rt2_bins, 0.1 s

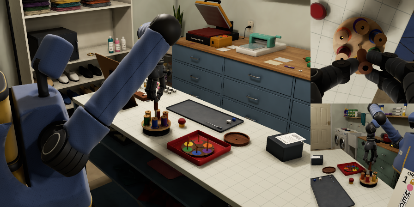R 631 236 186, -8 -3 -100, -88 -47 9, 8, tips 0 -16 175, 15 15 177, -15 15 177. Camera -105 -1404 899, 38 84 -38, 91 -41 -2

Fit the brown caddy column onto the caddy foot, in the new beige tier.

0 127 128 120 128 128 128 255 128 128 128 128 128 128 128 128 128
